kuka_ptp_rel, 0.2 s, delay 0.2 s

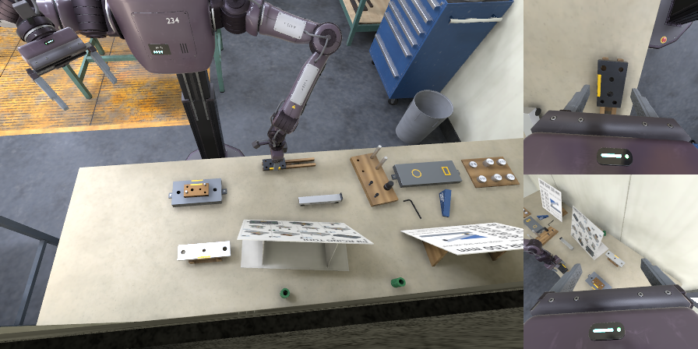R joints 130 66 -80 126 -71 19 -59, 450 -127 1477, 57 49 -65, 69 -72 6, 110. L joints 68 73 -114 106 -48 -18 -151, 325 350 907, 0 0 -100, -100 -2 0, 76. Torso joints 924. Base. Camera 938 216 1922, -47 6 -88, 9 100 2

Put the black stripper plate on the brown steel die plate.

R: PTP_REL {A1 0.03, A2 0.04, A3 0.04, A4 0.07, A5 -0.02, A6 0.03, A7 0.05}
L: PTP_REL {A1 -1.08, A2 -1.09, A3 -0.22, A4 -1.46, A5 1.35, A6 0.15, A7 -0.32}
